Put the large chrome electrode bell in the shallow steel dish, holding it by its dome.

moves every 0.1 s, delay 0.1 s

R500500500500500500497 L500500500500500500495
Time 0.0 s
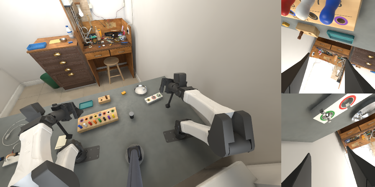C550 R545633375478551583402485483075 L397634324508550586401512503075

R501500500500497499500 L505496502498500498500
R501500501499493498495 L512490506495501496488
R501500501498487496500 L525481512491502492500
R500500501498481495494 L540470518488503489490
R498499500498475494500 L553464522485503487500
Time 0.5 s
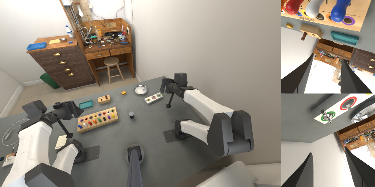C550 R546634375476552582403486480061 L401632326514552584401516507050

R496497500499471495494 L563467523483502486494
R494497498500467495500 L562476520482499486500
R493498497499466495494 L553486517483497487495
R492499495499464494500 L542493515485495489500
R491499494499464494500 L536495515487495490496
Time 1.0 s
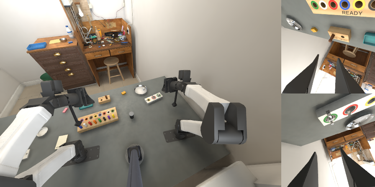C550 R547634376459556572411492455049 L425621336532560573406530516038

R492500494500464494500 L534495517489496491500
R493501493500465495495 L535495518491497492495
R494502492499465495500 L537496518492498492500
R495502492499465496497 L539497518493499492496
R495503491499465496500 L540497520494499492500
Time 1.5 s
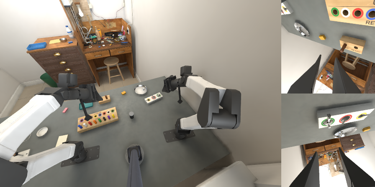C550 R546635376441561553431497427041 L438622340539566564410541512025

R495503491499465496500 L540495522495499492496
R495505490499468496500 L541494523496499492500
R494504490499472497500 L541494523497499492496
R493504489500476498500 L542494523496500492500
R492503490500478499497 L544495522496501491495
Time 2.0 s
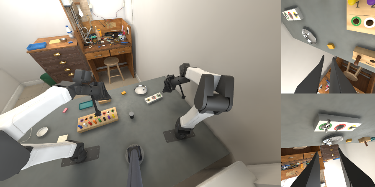C550 R545637375431566531459499409041 L452623344546569556414549510017

R492510492500480498500 L545495522495502491500
R492522494500483498500 L547495521495503490496
R491530495499487498500 L555497522493504488500
R489531496497492499500 L566498525491505486500
R490528496497496499500 L577501528489506484500
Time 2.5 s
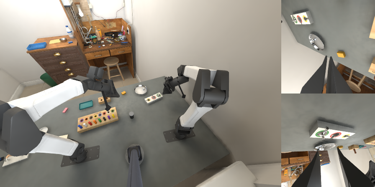C550 R543642373429568518476500403038 L466625351553570549418556509006

L585503529488507483500
L588505529487507483500
L589506528486507482494
L588508527485507482500
L587510527484508481500
